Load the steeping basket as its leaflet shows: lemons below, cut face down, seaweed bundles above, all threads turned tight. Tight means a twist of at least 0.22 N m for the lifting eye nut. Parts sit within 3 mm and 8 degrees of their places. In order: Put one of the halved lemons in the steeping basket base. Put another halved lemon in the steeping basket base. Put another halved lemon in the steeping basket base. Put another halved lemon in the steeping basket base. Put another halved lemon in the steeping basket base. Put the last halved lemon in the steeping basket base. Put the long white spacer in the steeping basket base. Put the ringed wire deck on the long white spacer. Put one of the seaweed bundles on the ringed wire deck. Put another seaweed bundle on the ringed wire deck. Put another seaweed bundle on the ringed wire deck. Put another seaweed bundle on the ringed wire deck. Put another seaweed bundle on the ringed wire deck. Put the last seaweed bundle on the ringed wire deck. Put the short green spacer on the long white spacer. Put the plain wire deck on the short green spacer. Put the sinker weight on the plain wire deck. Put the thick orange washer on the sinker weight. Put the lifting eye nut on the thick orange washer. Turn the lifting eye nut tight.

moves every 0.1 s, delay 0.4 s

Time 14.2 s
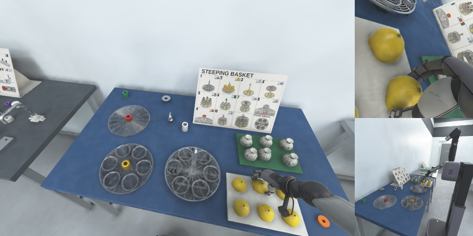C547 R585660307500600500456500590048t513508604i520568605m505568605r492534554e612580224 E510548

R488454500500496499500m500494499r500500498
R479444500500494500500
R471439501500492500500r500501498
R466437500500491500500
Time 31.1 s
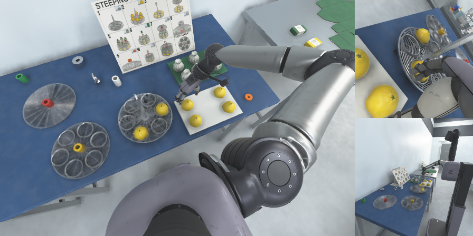C566 R513640334500600500413500450069t512498604i520580605m505580606r492534555e586568308 E476567

R500528500t500504500i500496500m500496500
R499521499t500505500i500495500
R499513499m500495500
R499506499t500505500i500495500m500495500
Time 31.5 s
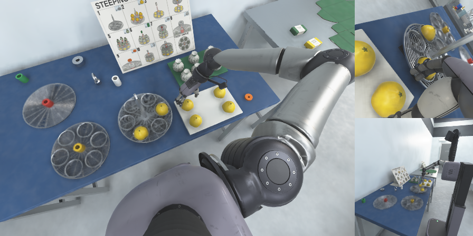C566 R513646334500600500414501450069t512498604i520580605m505580606r492534555e584569309 E476567

Rt500505500i500495500m500495500
Rt500505500i500495500m500495500
Rt500505500i500495500m500495500
Rt500504500i500495500m500495500
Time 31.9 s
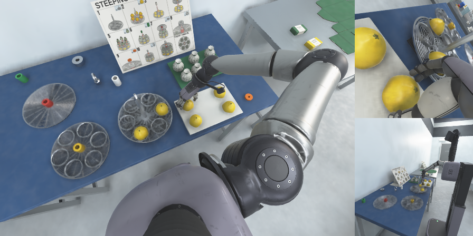C566 R513653334501600500414501450061t512502604i520576605m505576606r492534555e582571311 E476567

Rt501500500i500495500m500499500
Rt501504500i499499500m500498499
Rt501510500i499497500m500497499r500500498
Rt501515499i499496500m500494499
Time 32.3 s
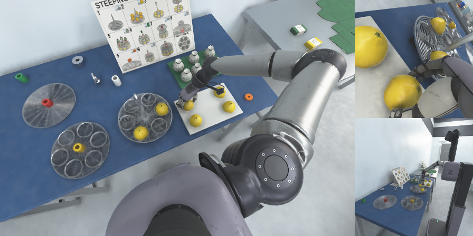C566 R513654334501600500414501450050t512507604i520570605m505570606r492534555e581571312 E476567

Rt500514499i500495500r500500497
R499498499t500514499i500493500m500493499
R499489499i500492499r500500498
R498477500r500500498
R491463502500499500500r500500498
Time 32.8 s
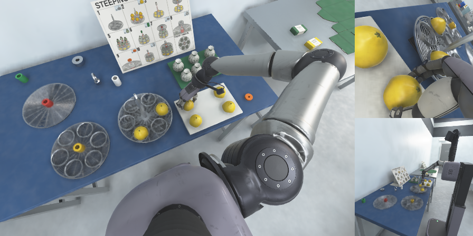C566 R513654334501600501414501450047t513509605i520569606m505569605r492534553e581571312 E476567

R481452504500498500500
R469446506500496500500r500500498
R457445508500494500500
R444455508500493500500e463483526
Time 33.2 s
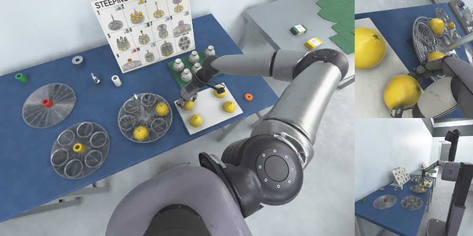C566 R513652334501600501414501450046t512510605i520568605m505568605r492534551e582570311 E476567

R434468507500492500500i499494500r500501499e449486532
R426482503499491500500e441493533
R422491499499491500500
R420498494500491501500
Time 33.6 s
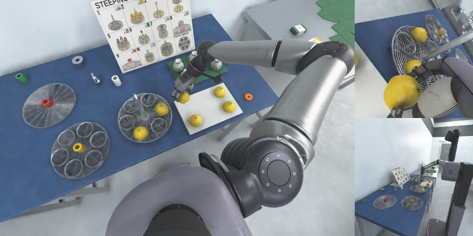C566 R505637336500600501415501447046t512510605i520568605m505568605r492534549e580565313 E476567

R421503490500491501500r500501499
R423510485500492501500
R428518482500492501500
R440526483501494501500
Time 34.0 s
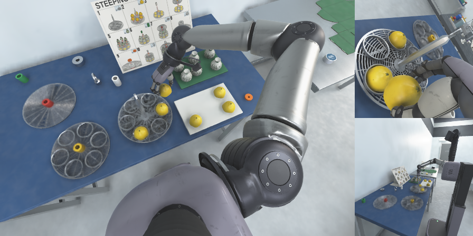C566 R485629338501600500421501439046t512510605i520568606m505568605r492535548e563562322 E476567

R454533485501495500500
R472535490
R485533494
R494523497
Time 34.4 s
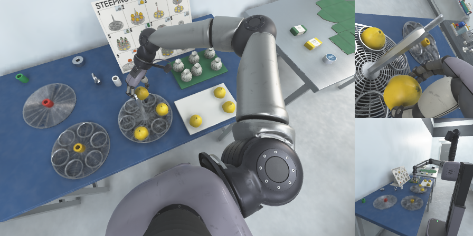C566 R459633333500600499427500432046t512510605i520568606m505568605r492536547e537565328 E476567

R498513498500500501500
hold
hold
hold
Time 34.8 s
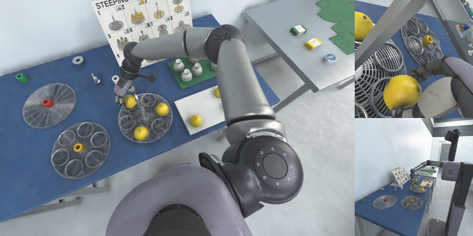C566 R450642331501600500429500429046t512510605i520568606m505568605r492536547e529570328 E476567

hold
hold
R501499499
hold
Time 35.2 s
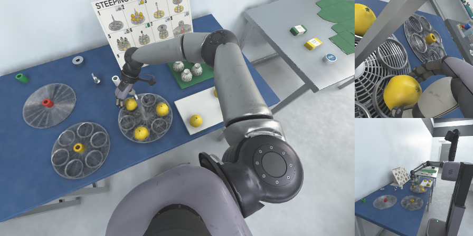C566 R450646330500600500429500429046t512510605i520568606m505568605r492536547e528572328 E476567

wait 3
R499504498
R498508498
R498512498
R498513498t500510499i500495499m500495499
R499510499t500503500i500498500m500498500
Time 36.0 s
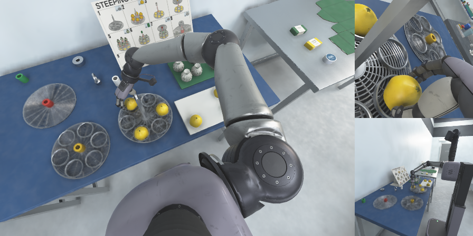C566 R450646330500600500429500429046t512510605i520568606m505568605r492536547e528572328 E476567

Rt500499500i500501500m500501500
Rt500498500i500502500m500502500
Rt500497500i500504500m500504500
Rt500497500i500504500m500504500
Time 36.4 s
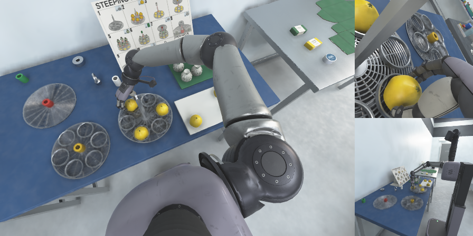C566 R450649330500600500429500429046t512510605i520568606m505568605r492536547e527574327 E476567

hold
Rr500499504
Rr500498505
Rr500498506
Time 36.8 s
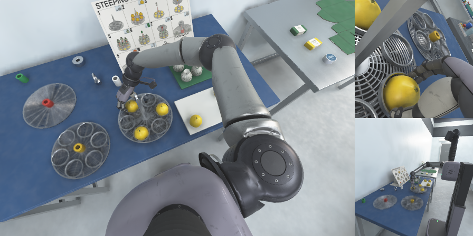C566 R450650330500600500429500429051t512507605i520570606m505570605r492536547e527575327 E476567

Rr500499505
hold
hold
R500490499e503499501
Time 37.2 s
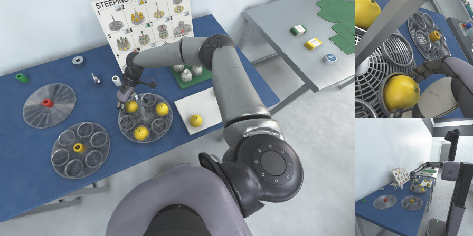C566 R450650330500600500429500429056t512505605i520573606m505573605r492534550e527575327 E476567

R501481499
R506470502500499500500
R515466506500497500500t500495500i500505500m500506500
R530472514500494500500t500494500i500507500m500507500
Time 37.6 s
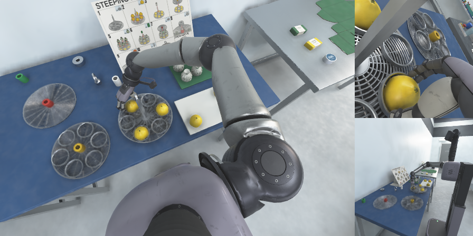C566 R450650330500600500429500429056t512505605i520573606m505573605r492533555e527575327 E476567

R545482520500492500500
R558492521500490500500
R565497518500488499500
R568500509500487499500
